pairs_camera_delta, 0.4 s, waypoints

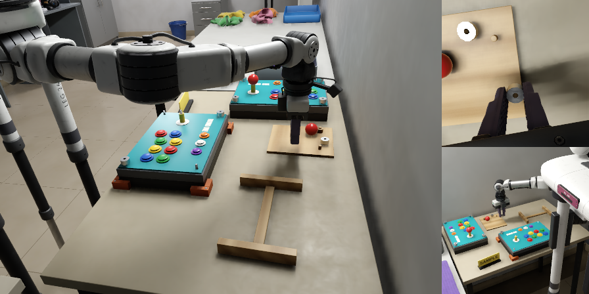R 188 -27 836, 6 85 52, -15 52 -84, 20. Base. Camera 480, -7 -85 -52

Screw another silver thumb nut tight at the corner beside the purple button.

position x=-99 y=+11 z=-52 rotation rx=-1.7 ry=-21.6 rz=-12.7 grip=-20 | base forward=+0 left=+0 turn_left=+0.0
